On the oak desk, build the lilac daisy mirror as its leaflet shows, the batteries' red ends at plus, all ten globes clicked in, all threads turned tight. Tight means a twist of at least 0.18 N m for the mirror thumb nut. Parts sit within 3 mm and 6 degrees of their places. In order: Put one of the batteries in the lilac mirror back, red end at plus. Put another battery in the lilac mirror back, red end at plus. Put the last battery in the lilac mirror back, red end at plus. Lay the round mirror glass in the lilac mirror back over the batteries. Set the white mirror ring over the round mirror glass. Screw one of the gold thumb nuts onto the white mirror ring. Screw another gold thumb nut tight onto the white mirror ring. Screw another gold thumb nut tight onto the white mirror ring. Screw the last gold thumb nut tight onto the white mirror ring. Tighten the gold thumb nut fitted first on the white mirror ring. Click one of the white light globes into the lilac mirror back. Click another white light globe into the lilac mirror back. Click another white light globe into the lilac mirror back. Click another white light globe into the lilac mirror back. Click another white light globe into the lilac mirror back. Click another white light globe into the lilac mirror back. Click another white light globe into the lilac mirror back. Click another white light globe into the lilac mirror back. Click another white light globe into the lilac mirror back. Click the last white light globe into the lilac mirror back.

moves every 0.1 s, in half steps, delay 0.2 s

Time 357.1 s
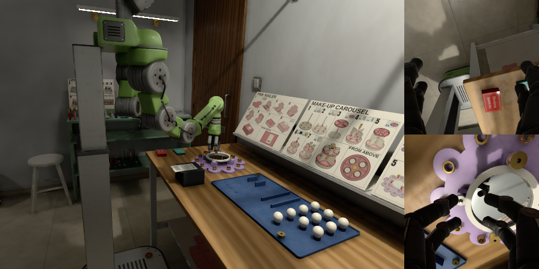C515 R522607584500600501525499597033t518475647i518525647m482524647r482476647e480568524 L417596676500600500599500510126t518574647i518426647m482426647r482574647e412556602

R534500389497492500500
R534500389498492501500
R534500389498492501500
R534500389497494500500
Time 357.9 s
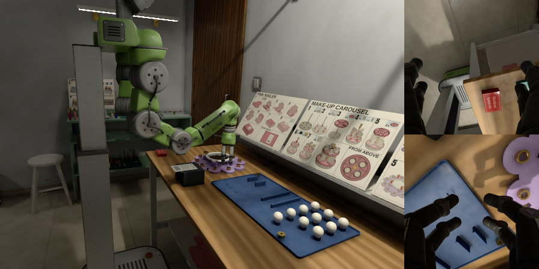C515 R536607540500600501515499599033t518476647i518524647m482524647r482476647e476572499 L417596676500600500599500510126t518574647i518426647m482426647r482574647e412556602

R534500389498494501500
R534500389498494501500
R532500390499492498500
R534500392499492498500
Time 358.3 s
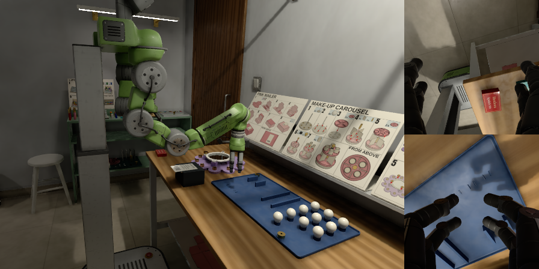C515 R543607518500600501510499600033t518476647i518524647m482524647r482476647e475571492 L417596676500600500599500510126t518574647i518426647m482426647r482574647e412556602

R534500392497494500500
R532498390497494500500
R532500390499492498500
R534498389499492498500
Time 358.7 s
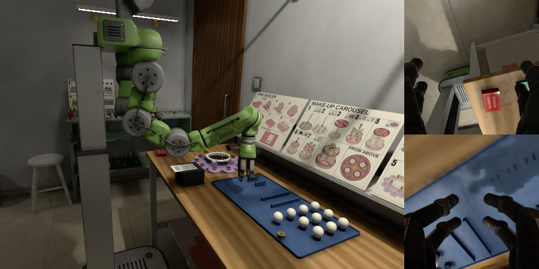C515 R550607496500600501505499600033t518476647i518524647m482524647r482476647e478569486 L417596676500600500599500510126t518574647i518426647m482426647r482574647e412556602

R534500392499492498500
R534498392497494500500
R531500391497494500500
R532498390499494498500
